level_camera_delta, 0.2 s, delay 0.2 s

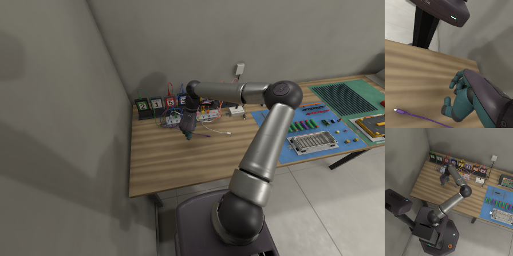R -1 654 469, 7 99 13, -35 15 -93, 12, tips 17 28 106, 17 66 108, 7 44 74, -10 40 66, -21 39 59. Base. Camera 760, 0 79 61, 100 0 0

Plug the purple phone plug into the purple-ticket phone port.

R557553541478487474501t500499500i500501500m500500500r500500500l500500500 B500500500
